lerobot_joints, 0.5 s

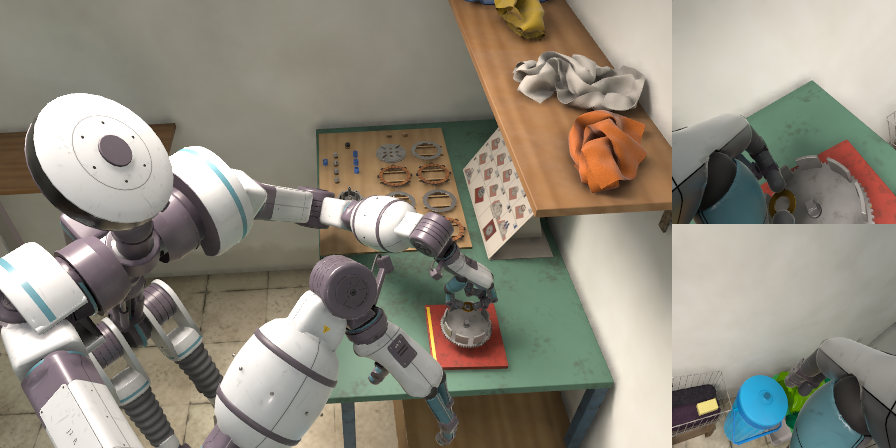R joints 108 14 -58 105 52 -114 70, 687 100 458, 0 1 -100, 100 0 0, 119, tips 21 -14 152, 30 130 154, 6 130 155. L joints 9 46 26 120 33 -86 46, 531 588 96, 3 -11 -99, -75 -66 5, 11, tips 23 -34 134, 27 -77 135, 9 -55 81. Torso joints 474. Base. Camera 959 -336 1351, -50 52 -69, 75 66 -4
{"right_j1.pos": 108.3, "right_j2.pos": 14.4, "right_j3.pos": -58.3, "right_j4.pos": 104.8, "right_j5.pos": 51.7, "right_j6.pos": -113.6, "right_j7.pos": 70.2, "right_grip.pos": 100, "right_thumb_x.pos": 21.3, "right_thumb_y.pos": -13.6, "right_thumb_z.pos": 151.9, "right_index_x.pos": 29.9, "right_index_y.pos": 129.6, "right_index_z.pos": 153.6, "right_middle_x.pos": 5.8, "right_middle_y.pos": 130.3, "right_middle_z.pos": 154.5, "left_j1.pos": 8.7, "left_j2.pos": 45.9, "left_j3.pos": 26.5, "left_j4.pos": 120.4, "left_j5.pos": 32.8, "left_j6.pos": -86.2, "left_j7.pos": 45.9, "left_grip.pos": 9, "left_thumb_x.pos": 23.0, "left_thumb_y.pos": -34.2, "left_thumb_z.pos": 133.9, "left_index_x.pos": 26.5, "left_index_y.pos": -76.5, "left_index_z.pos": 135.4, "left_middle_x.pos": 8.7, "left_middle_y.pos": -54.9, "left_middle_z.pos": 80.6, "t1.pos": 474.1, "forward.pos": 0.0, "left.pos": 0.0, "turn_left.pos": 0.0}

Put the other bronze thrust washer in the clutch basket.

{"right_j1.pos": 108.3, "right_j2.pos": 14.4, "right_j3.pos": -58.3, "right_j4.pos": 104.8, "right_j5.pos": 51.7, "right_j6.pos": -113.6, "right_j7.pos": 70.2, "right_grip.pos": 100, "right_thumb_x.pos": 21.2, "right_thumb_y.pos": -13.5, "right_thumb_z.pos": 151.9, "right_index_x.pos": 30.0, "right_index_y.pos": 129.5, "right_index_z.pos": 153.6, "right_middle_x.pos": 5.7, "right_middle_y.pos": 130.2, "right_middle_z.pos": 154.5, "left_j1.pos": 9.3, "left_j2.pos": 45.7, "left_j3.pos": 25.4, "left_j4.pos": 120.1, "left_j5.pos": 33.1, "left_j6.pos": -85.7, "left_j7.pos": 45.7, "left_grip.pos": 0, "left_thumb_x.pos": 23.4, "left_thumb_y.pos": -36.0, "left_thumb_z.pos": 132.2, "left_index_x.pos": 27.0, "left_index_y.pos": -72.4, "left_index_z.pos": 133.6, "left_middle_x.pos": 8.7, "left_middle_y.pos": -54.9, "left_middle_z.pos": 80.5, "t1.pos": 474.1, "forward.pos": 0.1, "left.pos": 0.0, "turn_left.pos": 0.0}
